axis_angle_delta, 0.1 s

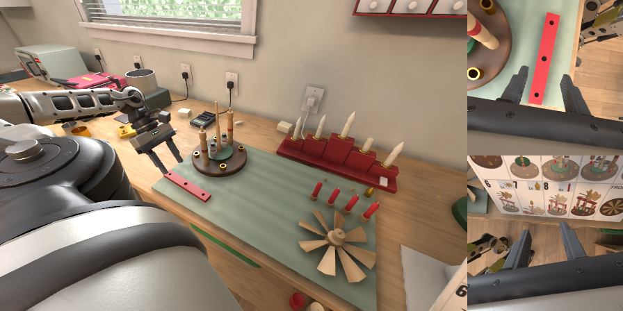R 367 -335 1095, 41 28 -87, 57 -82 0, 44. L 216 488 950, 13 -48 -87, -97 -25 0, 50. Base. Head 49 41. Camera 96 64 1329, 50 57 -65, 75 -66 0

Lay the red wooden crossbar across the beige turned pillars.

right position: 0.0 0.0 0.0
left position: 0.0 -0.1 -0.3; rotation: -0.49 0.56 -0.67 0.2
base: 0.0 0.0 0.0
head: -0.1 0.0
